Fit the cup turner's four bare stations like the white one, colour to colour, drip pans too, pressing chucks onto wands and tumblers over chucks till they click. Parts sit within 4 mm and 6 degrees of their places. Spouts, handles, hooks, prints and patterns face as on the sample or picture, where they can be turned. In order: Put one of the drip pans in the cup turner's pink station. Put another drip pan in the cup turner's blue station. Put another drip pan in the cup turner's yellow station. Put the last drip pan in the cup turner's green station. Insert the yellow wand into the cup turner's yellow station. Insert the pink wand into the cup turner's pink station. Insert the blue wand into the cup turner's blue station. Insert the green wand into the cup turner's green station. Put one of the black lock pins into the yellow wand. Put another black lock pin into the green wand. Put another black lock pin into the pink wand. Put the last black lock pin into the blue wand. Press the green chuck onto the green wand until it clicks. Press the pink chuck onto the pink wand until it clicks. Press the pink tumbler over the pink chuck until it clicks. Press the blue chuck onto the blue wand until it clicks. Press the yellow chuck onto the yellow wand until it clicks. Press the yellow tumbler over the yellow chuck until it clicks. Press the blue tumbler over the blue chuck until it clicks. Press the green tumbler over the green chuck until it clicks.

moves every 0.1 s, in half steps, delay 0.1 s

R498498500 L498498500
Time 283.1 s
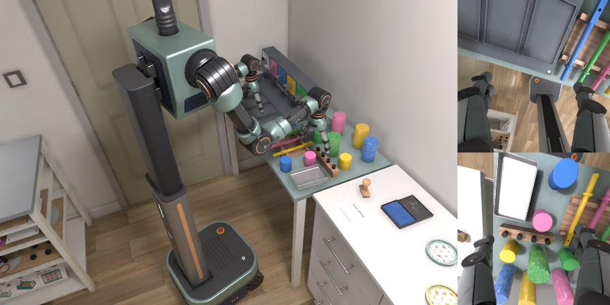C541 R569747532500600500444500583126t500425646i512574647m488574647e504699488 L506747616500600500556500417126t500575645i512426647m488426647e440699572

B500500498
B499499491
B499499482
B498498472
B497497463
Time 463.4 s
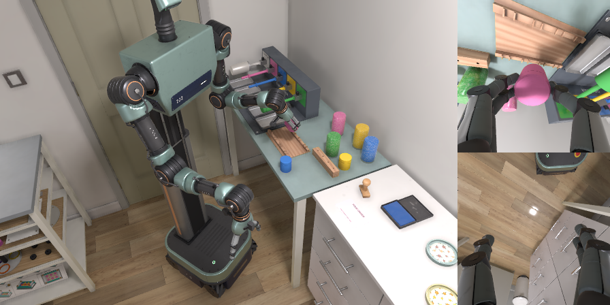C541 R487761423500600500561500579126t500425646i512574647m488574647e424713471 L547746574535584542441485579042t500529645i512470646m488470646e469718597

L454464596529500478500
L452466598530498476500
L453468594530498476500
L449470593531498478500
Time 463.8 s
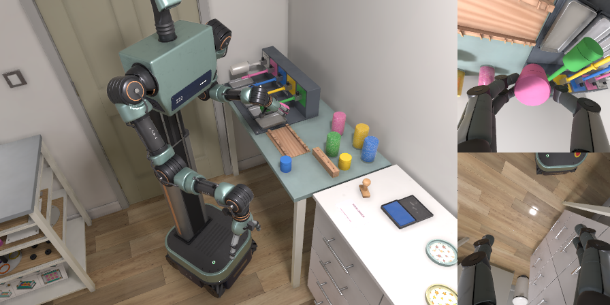C541 R487761423500600500561500579126t500425646i512574647m488574647e424713471 L537738594548566558438479575042t500529645i512470646m488470646e451712609

L447472593531496478500
L444478594534496477500
L443486592534498477500
L437496589533498479500
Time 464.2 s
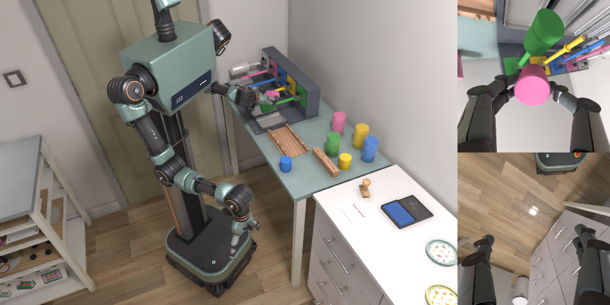C541 R487761423500600500561500579126t500425646i512574647m488574647e425713471 L527732614555543572432473569042t500529645i512470646m488470646e435700621

L436508586531500478500
L432522583531502478500
L431536581529504480500
L429546579526506483500
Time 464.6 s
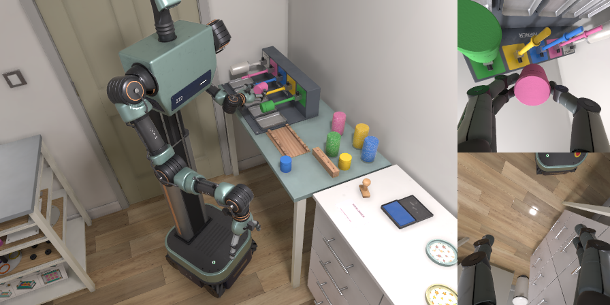C541 R487761423500600500561500579126t500425646i512574647m488574647e425713471 L513735632561516578429469563042t500529645i512470646m488470646e426686630

L430552577526510485500
L430554575523512487500
L430554577521516490500
L431550581518520494500
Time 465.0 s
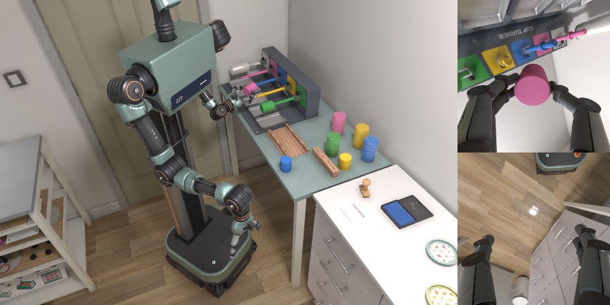C541 R487761423500600500561500579126t500425646i512574647m488574647e425713471 L499745648568496573430465562042t500529645i512470646m488470646e424682633

L432546583513522497500
L437536589510524500500
L442526596507526506500
L450516604506528510500
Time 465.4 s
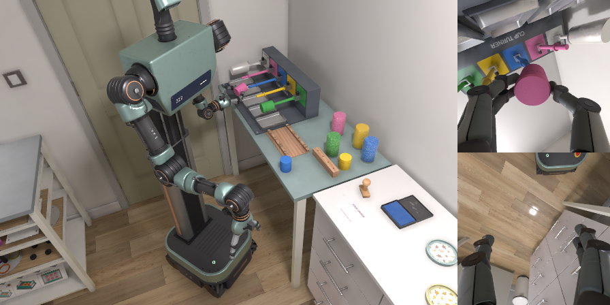C541 R487761424500600500561500579126t500425646i512574647m488574647e425713471 L486754665580488559441459570042t500529645i512470646m488470646e427683635

L460510608504528511500
L476504601503526513500
L486498593503526513500
L495496577501522513500
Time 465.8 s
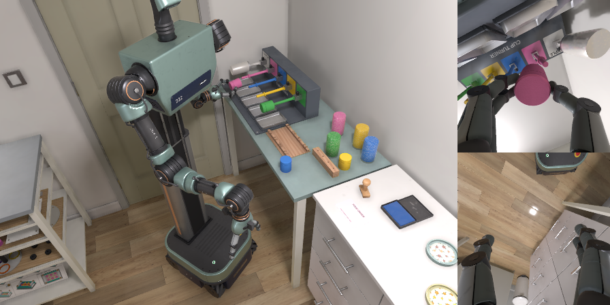C541 R487761424500600500561500579126t500425646i512574647m488574647e425713471 L479756686591493541461453579042t500529645i512470646m488470646e433684639

L502496554500516510500
L502498527
L499498512502502502500
L498498502
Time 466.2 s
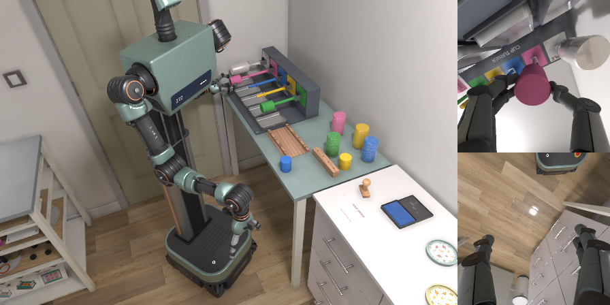C541 R487761424500600500561500579126t500425646i512574647m488574647e425713471 L480756696595498532472451582042t500529645i512470646m488470646e440688640

hold
hold
L502498498500498500500
L508496500
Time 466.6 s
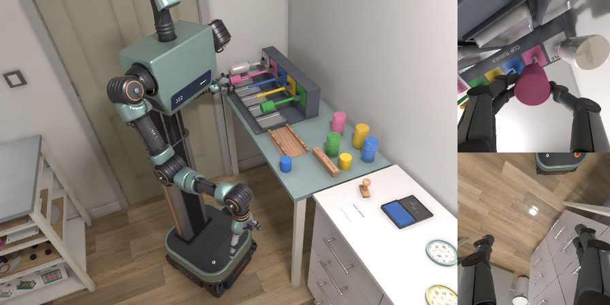C541 R487761424500600500561500579126t500425646i512574647m488574647e425713471 L480755696595499532472450582042t500529645i512470646m488470646e440688640

L514496501500498502500
L521498505
L536498512
L553502518
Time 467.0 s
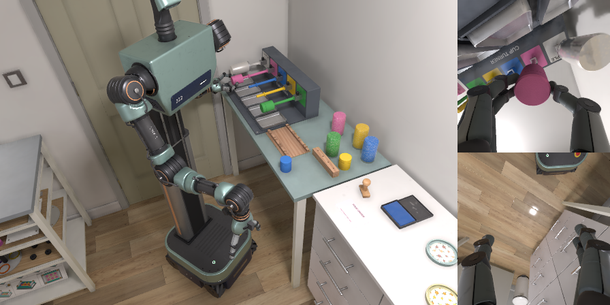C541 R487761424500600500561500579126t500425646i512574647m488574647e425713471 L483755697594500533471450582042t500529645i512470646m488470646e439685642

L553502518
L544500516
L540500515
L542500515
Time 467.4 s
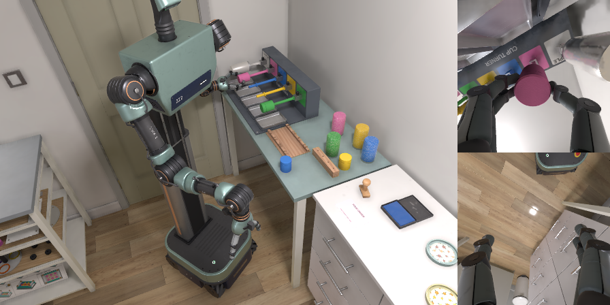C541 R487761423500600500561500580126t500425646i512574647m488574647e425713471 L492755700594499533471450582042t500529645i512470646m488470646e444685645

L546500514
hold
L525500506
L505498497
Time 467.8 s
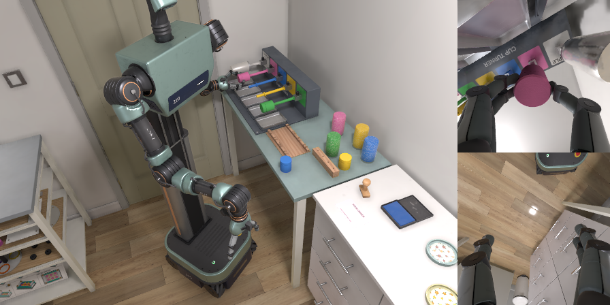C541 R486761423500600500561499580126t500425646i512574647m488574647e425713471 L492755701594500533471450582042t500529644i512470645m488470645e445685645

L495498495
L491500494
L491500494
hold
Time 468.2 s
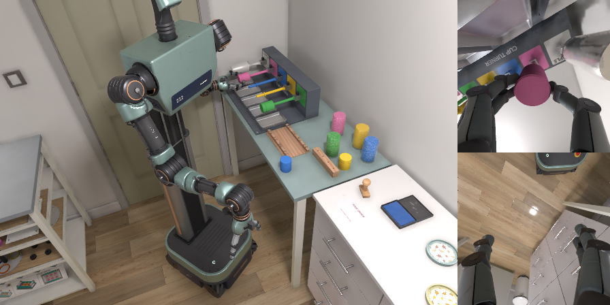C541 R487761424500600500561500579126t500425646i512574647m488574647e425713471 L492755700595500533472450582042t500529644i512470646m488470646e444684645

hold
hold
L494498499t500472490i500522494m500523494
L496498499t500488497i500510498m500510498
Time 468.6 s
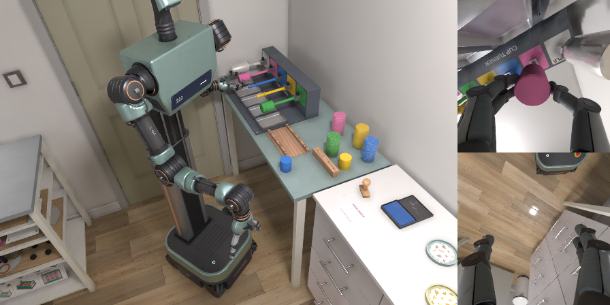C541 R487761424500600500561500579126t500425646i512574647m488574647e425713471 L492755700594499533471450582042t500529644i512470646m488470646e444684645

Lt500501500i500499500m500499500
Lt500502500i500498500m500498500
Lt500503500i500497500m500497500
L494498499t500503500i500497500m500497500
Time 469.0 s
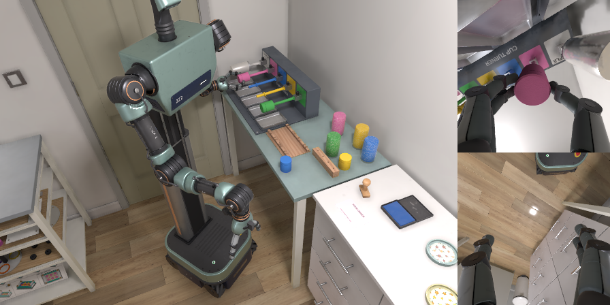C541 R487761424500600500561500579126t500425646i512574647m488574647e425713471 L492755700594499533471450582047t500532645i512468646m488467646e444684645

L481500494t500511500i500489500m500490500
L464500486500500498500t500518501i500483500m500483500
L459498473499498496500i500486500m500486500
L462496461496494491500i500492500
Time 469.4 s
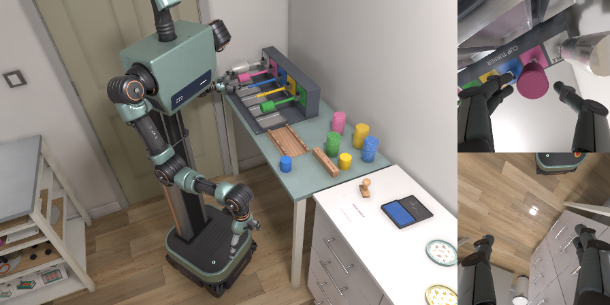C541 R487761424500600500561500579126t500425646i512574647m488574647e425713471 L487755698594499533471450582073t500545645i512455646m488455647e442685644

L482492443493486484500
L504490427493478478500
L527482414491474475500
L541476407491472475500
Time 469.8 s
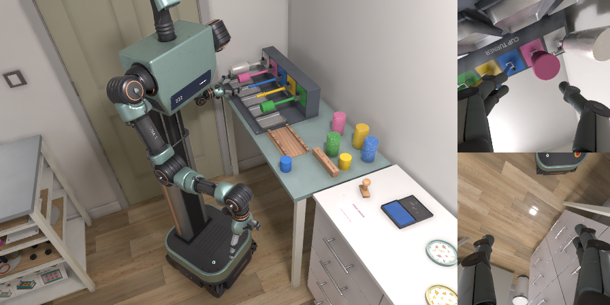C541 R487761424500600500561500579126t500425646i512574647m488574647e425713471 L485753685589489544455459579083t500551646i512451646m488451646e435682642

L553466407489472477500
L561458411486472479500
L569450419485472482500
L573444428483474486500
